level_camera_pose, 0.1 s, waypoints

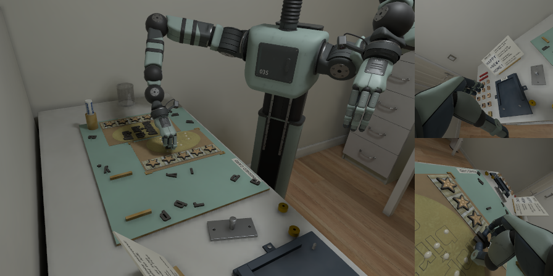R -111 552 862, 1 100 -1, 51 -1 -86, 9, tips 15 24 91, 15 53 92, 5 38 53, -9 36 47. L 315 237 524, 0 100 0, 52 0 85, 81, tips 13 10 103, 18 -89 104, 3 -89 105, -11 -90 102. Base. Camera 584, 2 50 86, 100 -5 0
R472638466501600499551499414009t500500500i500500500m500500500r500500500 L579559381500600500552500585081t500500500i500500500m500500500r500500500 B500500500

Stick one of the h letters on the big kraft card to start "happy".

R471640467500600500550500413000t500506497i501493497 B499500500
